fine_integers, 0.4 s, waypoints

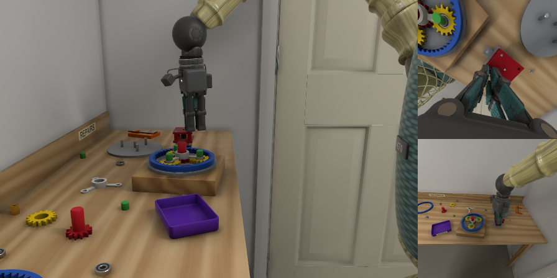R 633 -259 94, -4 -3 -100, 51 -86 1, 6. Camera 392 642 295, 21 -94 -25, -98 -22 0
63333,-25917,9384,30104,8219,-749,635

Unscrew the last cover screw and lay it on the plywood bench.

64160,-26606,9359,24902,18561,-608,0
